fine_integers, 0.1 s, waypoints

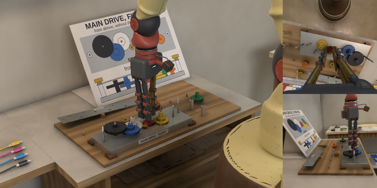R 520 -131 81, 0 0 -100, 6 100 0, 21. Camera -222 885 732, 54 -72 -43, -81 -59 -3
51961,-13069,8097,-921,-31376,-35,2136

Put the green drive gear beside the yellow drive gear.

51950,-13136,9192,-925,-31377,17,2137
